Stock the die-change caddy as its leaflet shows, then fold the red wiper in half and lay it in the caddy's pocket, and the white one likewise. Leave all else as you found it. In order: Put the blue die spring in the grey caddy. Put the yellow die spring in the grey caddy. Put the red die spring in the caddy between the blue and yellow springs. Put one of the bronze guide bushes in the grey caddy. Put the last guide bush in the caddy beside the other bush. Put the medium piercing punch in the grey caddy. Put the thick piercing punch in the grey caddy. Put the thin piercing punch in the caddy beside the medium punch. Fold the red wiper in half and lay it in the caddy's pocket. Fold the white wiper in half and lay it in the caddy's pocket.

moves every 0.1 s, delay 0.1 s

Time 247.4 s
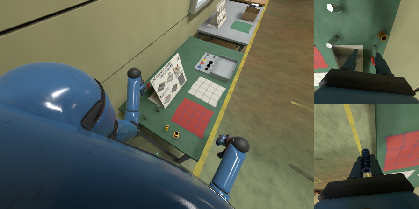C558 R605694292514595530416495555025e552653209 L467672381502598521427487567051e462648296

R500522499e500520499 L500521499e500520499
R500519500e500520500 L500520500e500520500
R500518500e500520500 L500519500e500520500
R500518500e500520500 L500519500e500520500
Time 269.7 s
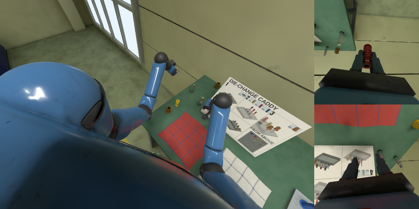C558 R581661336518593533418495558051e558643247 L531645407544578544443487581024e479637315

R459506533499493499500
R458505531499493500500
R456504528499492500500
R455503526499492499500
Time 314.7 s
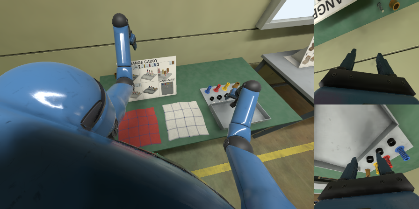C558 R629663356519593532415500552056e581622267 L451615439500585553407480531060e457612343

L456521516500498497500
L457526513501497496500
L459529511502497496500
L462534508503496496500
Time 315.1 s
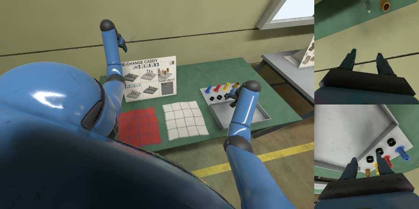C558 R629663356519593532415500552056e581622267 L431625446502585553405485528060e446609344

L465537505503495495500
L469542502503495495500
L473544500504495495500
L478547496504494495500
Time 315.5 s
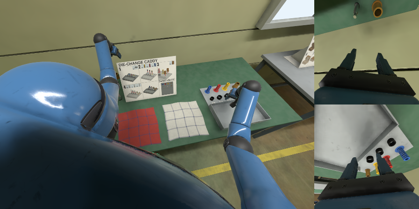C558 R629663356519593532415500552056e581622267 L416642448504582557403491521060e438610341

L482547494505493495500
L486546493505493495500
L488542492504493495500
L493533494503495497500
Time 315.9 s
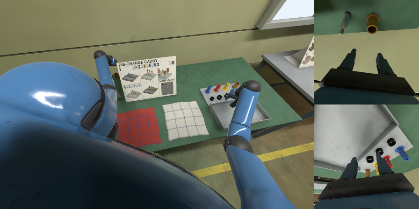C558 R629663356519593532415500552056e581622267 L409662446505578562401498511060e435616335

L496523497502497498500
L499511499
L500503499500500500500
hold
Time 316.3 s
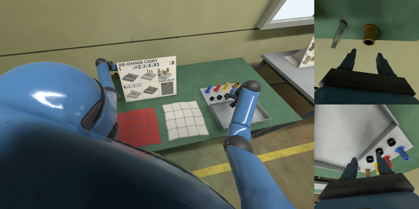C558 R629663356519593532415500552056e581622267 L407671444505576564400500507060e434619333

hold
L500509500
L500520499
L500526499
L500526500
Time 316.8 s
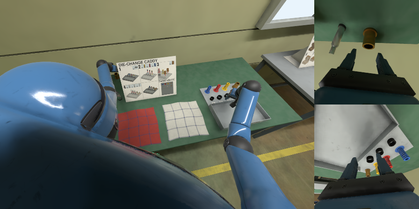C558 R629663356519593532415500552056e581622267 L407675444505577564400500507060e434618333

L500521500
L500515499
L500507499
hold
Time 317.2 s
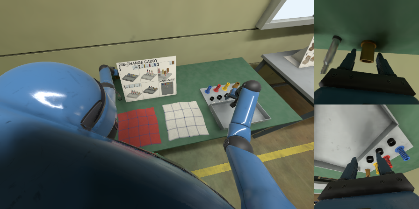C558 R629663356519593532415500552056e581622267 L407685444505577564400500507060e433614336

hold
L500499499500501500460
L500500499500501500460
L500500500500500500460
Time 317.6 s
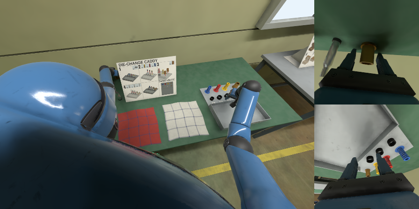C558 R629663356519593532415500552056e581622267 L407685444505577564400500508060e432614336

hold
L500499500
L500499500500500500460
L500500500500500500465
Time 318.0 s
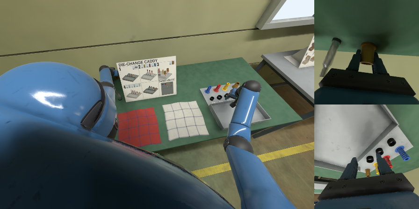C558 R629663356519593532415500552056e581622267 L407685444505577564400500508034e432613337

L500500500
hold
hold
R498500499500499500500 L500486500
R496501499499498500500 L500471501
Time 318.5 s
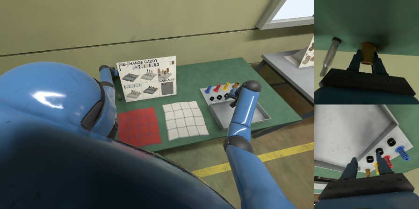C558 R629663356519593532415500552056e581622267 L407685444505577564400500508033e432613337

L500458506502500501500
R499499499 L501451510503500502500
L502448513504501502500
L502447516506501502500
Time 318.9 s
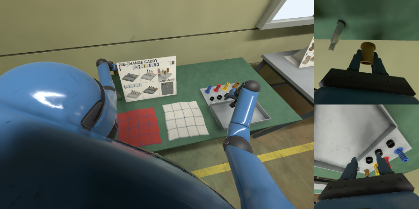C558 R628663355519593531414501550056e581622267 L407669446504576565400498508033e434618334

L506448517506502502500
L512448517505502502500
L518449516505502502500
L524451513505503502500
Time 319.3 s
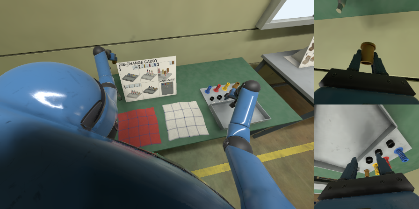C558 R628663355519593531414501550056e581622267 L410647454503570571401495510033e435614337

L528453511505504502500
L533456510505504501500
L537459508505505500500
L540462506504505500500
